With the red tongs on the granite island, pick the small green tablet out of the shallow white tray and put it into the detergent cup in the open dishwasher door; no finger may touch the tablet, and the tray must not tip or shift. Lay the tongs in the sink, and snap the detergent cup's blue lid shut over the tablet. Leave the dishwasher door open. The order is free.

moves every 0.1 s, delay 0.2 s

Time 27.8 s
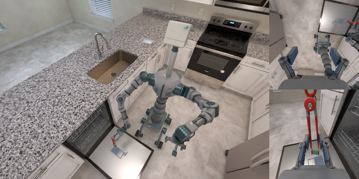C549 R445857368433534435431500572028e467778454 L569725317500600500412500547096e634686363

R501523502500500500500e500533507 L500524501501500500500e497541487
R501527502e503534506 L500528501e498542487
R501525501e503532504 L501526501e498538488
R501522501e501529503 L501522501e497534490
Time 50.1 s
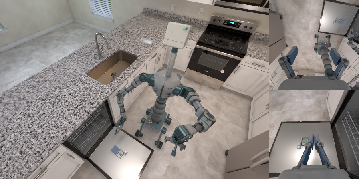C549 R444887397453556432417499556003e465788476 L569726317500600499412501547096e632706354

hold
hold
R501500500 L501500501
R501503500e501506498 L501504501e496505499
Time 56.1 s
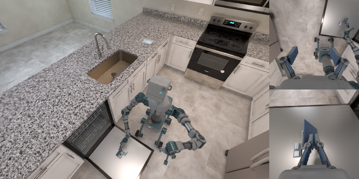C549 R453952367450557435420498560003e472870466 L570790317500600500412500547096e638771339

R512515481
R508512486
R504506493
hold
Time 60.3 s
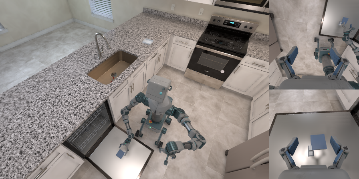C549 R463934361450558435420498560096e470868466 L570790317500600500412500547096e638771339

hold
hold
hold
hold
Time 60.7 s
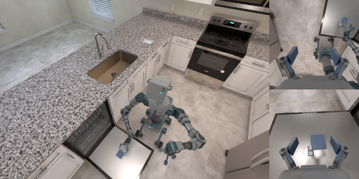C549 R463934361450557435420498560096e470869466 L570790317500600500412500547096e638771339

R500498500
hold
hold
hold
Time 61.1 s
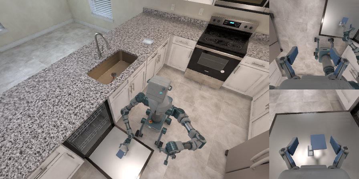C549 R463934361450557435420498560096e470869466 L570790317500600500412500547096e638771339

done
